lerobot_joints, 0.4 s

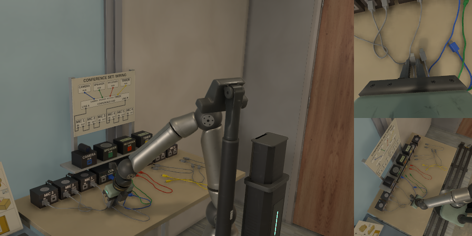R joints -33 5 3 128 -42 30 76, 442 198 20, 50 -5 -87, -10 -99 0, 14. Torso joints 213. Base. Camera -650 1101 806, 62 -73 -28, -76 -65 4
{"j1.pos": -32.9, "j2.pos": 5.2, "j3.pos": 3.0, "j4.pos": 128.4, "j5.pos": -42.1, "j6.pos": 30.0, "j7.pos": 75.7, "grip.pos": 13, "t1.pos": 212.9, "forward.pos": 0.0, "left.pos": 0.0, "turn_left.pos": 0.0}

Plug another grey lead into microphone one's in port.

{"j1.pos": -31.7, "j2.pos": 4.6, "j3.pos": 3.1, "j4.pos": 126.2, "j5.pos": -38.6, "j6.pos": 31.6, "j7.pos": 70.6, "grip.pos": 0, "t1.pos": 212.9, "forward.pos": 0.0, "left.pos": 0.0, "turn_left.pos": 0.0}
